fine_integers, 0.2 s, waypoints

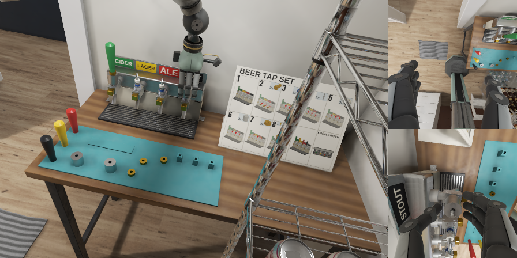R 649 -456 181, 0 0 -100, -99 -16 0, 41, tips 0 -30 145, 23 28 146, 0 29 147, -23 28 146. L 536 144 543, 0 0 -100, 0 -100 0, 126, tips 0 76 145, 23 -74 147, 0 -74 147, -23 -74 147. Base. Camera -111 -552 671, 75 5 -66, 17 -98 12
64916,-45600,18106,23850,-20387,17,4138,0,-3036,14450,2303,2837,14628,0,2872,14673,-2303,2845,14631,53636,14398,54276,-31401,-4,39,12610,0,7573,14487,2303,-7403,14656,0,-7403,14656,-2303,-7403,14656,0,0,0

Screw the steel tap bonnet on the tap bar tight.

64888,-45564,18142,27854,-14497,-144,4114,0,-3037,14431,2303,2853,14620,0,2916,14632,-2303,2812,14651,53642,14401,54313,-31405,-7,50,12610,0,7573,14487,2303,-7403,14656,0,-7403,14656,-2303,-7403,14656,8,3,1
